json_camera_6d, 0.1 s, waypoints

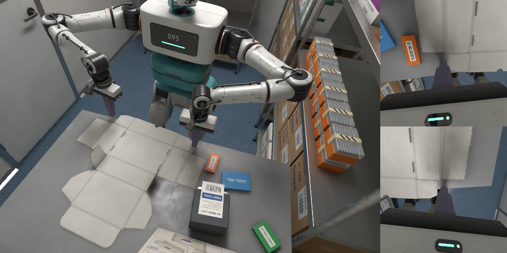R -348 -61 996, -7 64 77, -88 -40 25, 0. L 19 70 921, -7 64 76, -96 -26 12, 0. Base. Camera 786, 7 -64 -77
{"right": {"position": [-0.348, -0.061, 0.996], "rotation": [-0.463, 0.659, -0.593, -0.884, -0.395, 0.250], "gripper": 0.000}, "left": {"position": [0.019, 0.070, 0.921], "rotation": [-0.274, 0.724, -0.633, -0.959, -0.256, 0.123], "gripper": 0.000}, "base": [0.000, 0.000, 0.000]}

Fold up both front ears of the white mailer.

{"right": {"position": [-0.347, -0.049, 1.014], "rotation": [-0.462, 0.661, -0.591, -0.884, -0.395, 0.250], "gripper": 0.000}, "left": {"position": [0.018, 0.084, 0.939], "rotation": [-0.275, 0.726, -0.631, -0.959, -0.256, 0.123], "gripper": 0.000}, "base": [0.000, 0.000, 0.001]}
